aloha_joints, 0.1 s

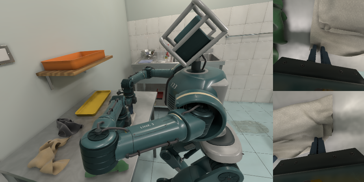R joints 84 30 -84 110 86 -94 84, 398 -74 834, 0 1 -100, -7 -100 -1, 2. L joints 100 43 -102 122 93 -82 71, 369 139 833, 1 0 -100, -13 -99 0, 15. Torso joints 270. Base. Camera 121 606 1330, 28 -86 -42, -96 -26 -10
[1.745, 0.747, -1.781, 2.130, 1.627, -1.426, 1.237, 0.14, 1.466, 0.527, -1.465, 1.928, 1.509, -1.641, 1.462, 0.02, 0.270, 0.000, 0.000, 0.000]

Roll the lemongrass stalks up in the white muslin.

[1.741, 0.740, -1.782, 2.127, 1.623, -1.424, 1.242, 0.09, 1.462, 0.527, -1.468, 1.928, 1.504, -1.637, 1.462, 0.03, 0.270, 0.000, 0.000, 0.000]
